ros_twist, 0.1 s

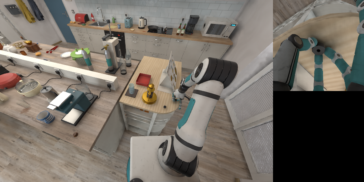R 541 -229 17, 6 -2 -100, 23 97 0, 22, tips 0 -18 147, 93 -30 143, 11 16 146, -11 16 147, -94 -31 143. Base. Camera 20 184 777, 65 -2 -76, -2 -100 0

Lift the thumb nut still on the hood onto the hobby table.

twist: {linear: {x: 0.000, y: 0.000, z: 0.000}, angular: {x: 0.00, y: 0.00, z: 0.00}}
gripper: {position: 0.020}
thumb: {thumb_x: 0.000, thumb_y: -0.040, thumb_z: 0.010}
index: {index_x: 0.000, index_y: 0.000, index_z: 0.000}
middle: {middle_x: 0.019, middle_y: 0.011, middle_z: 0.010}
ring: {ring_x: -0.010, ring_y: 0.040, ring_z: 0.010}
little: {little_x: -0.017, little_y: 0.001, little_z: 0.001}
cmd_vel: {linear: {x: 0.000, y: 0.000}, angular: {z: 0.00}}
